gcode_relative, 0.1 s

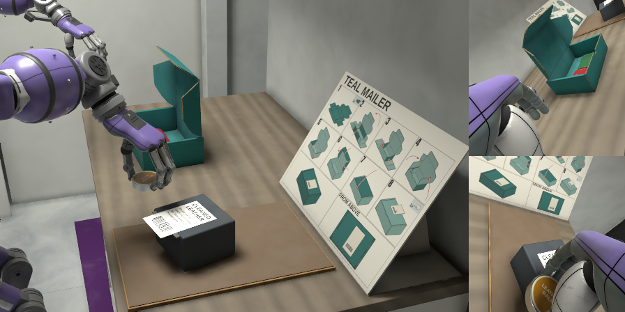R 340 -424 134, -2 0 -100, 67 -74 -1, 49, tips 15 15 124, 21 78 125, 4 79 125, -12 73 122. L 427 299 163, 12 -17 -98, -56 80 -21, 79, tips 15 0 124, 21 -94 125, 4 -94 125, -12 -95 121. Base. Camera 30 -1315 633, 44 78 -44, 87 -49 0

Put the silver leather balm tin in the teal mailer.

T1 G91 G1 X3.9 Y7.5 Z0.0 A0.3 B0.3 C2.0 S34.2
T2 G91 G1 X0.0 Y0.0 Z0.0 A0.0 B0.0 C0.0 S79.7
